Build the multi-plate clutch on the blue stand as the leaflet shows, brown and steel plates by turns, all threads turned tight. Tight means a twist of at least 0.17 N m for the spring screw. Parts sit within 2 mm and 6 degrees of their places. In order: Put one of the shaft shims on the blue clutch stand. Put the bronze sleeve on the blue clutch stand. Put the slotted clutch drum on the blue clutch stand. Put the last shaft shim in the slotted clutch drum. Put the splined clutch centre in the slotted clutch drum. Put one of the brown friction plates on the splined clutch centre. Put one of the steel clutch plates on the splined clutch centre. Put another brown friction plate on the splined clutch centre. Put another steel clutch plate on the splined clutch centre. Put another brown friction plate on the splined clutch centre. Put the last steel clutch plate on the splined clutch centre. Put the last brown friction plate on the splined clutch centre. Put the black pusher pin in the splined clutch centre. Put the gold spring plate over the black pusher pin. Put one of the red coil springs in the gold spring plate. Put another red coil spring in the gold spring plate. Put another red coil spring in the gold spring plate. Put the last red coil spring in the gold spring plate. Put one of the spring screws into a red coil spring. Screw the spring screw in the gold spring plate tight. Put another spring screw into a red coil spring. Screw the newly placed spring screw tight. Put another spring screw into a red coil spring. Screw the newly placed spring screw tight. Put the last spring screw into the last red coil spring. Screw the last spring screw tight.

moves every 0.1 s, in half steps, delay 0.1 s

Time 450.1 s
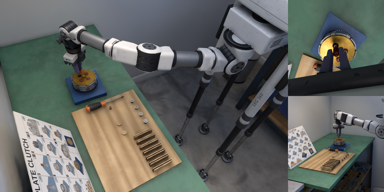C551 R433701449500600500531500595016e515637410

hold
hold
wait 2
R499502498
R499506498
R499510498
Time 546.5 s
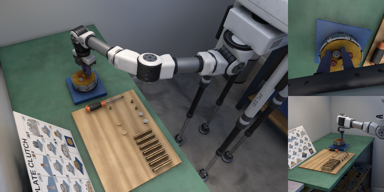C551 R442707453500600500585500447025e517642401

R496500501500382500500
R496500501501384502500
R496500501501390502474
R496500498500420500500
R499500498500462500500
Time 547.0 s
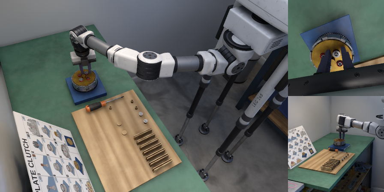C551 R441707453500600500588500547025e516640403

R501500502500528500500
R504500502500582500500
R504498502500610500500
R506498501500616500500
R504498499500618500500
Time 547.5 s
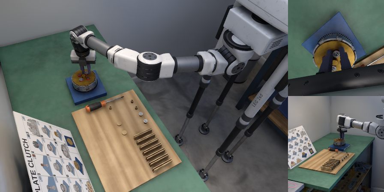C551 R442708453500600500599500485018e516641401

R504498499500618500500
R503498497500616500500
R503498497500610500510
R503498497500580500507
R502498499500538500500
